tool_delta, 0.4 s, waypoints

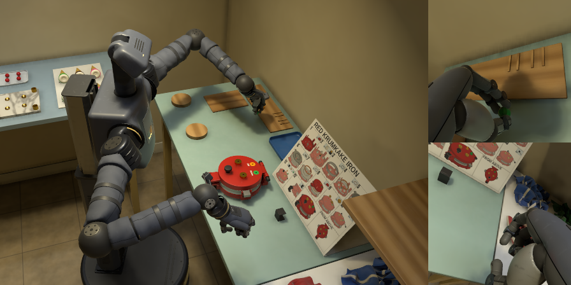R 111 1112 848, 0 100 1, 99 0 14, 12, tips 18 28 107, 17 66 108, 7 43 74, -10 40 66, -21 39 59. L 244 1213 1614, 0 100 0, -64 0 -77, 7, tips 15 -35 124, 24 -56 126, 6 -57 125, -10 -43 56, -22 -42 51. Base. Camera 1295, 2 66 75, 100 -4 0

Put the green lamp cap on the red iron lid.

R500500501500500500501t500499500i501501500m500500499r500500500l500500499 L587623483500500500493t502487496i498508497m500506497r500500500l501501500 B500500500
